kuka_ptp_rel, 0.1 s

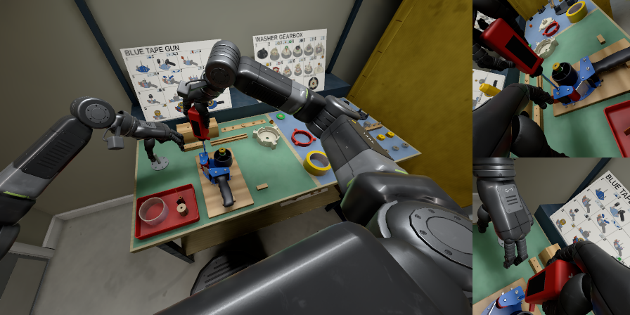R joints 76 34 -60 103 65 -82 34, 502 -73 234, -4 5 -100, 87 49 -2, 34, tips 5 20 123, 24 66 125, 10 71 125, -11 44 56, -22 42 51. L joints 69 31 -62 90 88 -73 -28, 488 53 156, 0 0 -100, -19 98 0, 84, tips 15 3 125, 24 -97 126, 6 -97 125, -10 -40 66, -21 -39 60. Torso joints 351. Base. Head -22 51. Camera 66 -28 578, 58 -24 -78, -38 -93 0

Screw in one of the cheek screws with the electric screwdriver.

R: PTP_REL {A1 0.05, A2 0.05, A3 0.28, A4 -0.55, A5 1.17, A6 0.53, A7 -2.31}
R: GRIP(19.2)
L: GRIP(84.5)
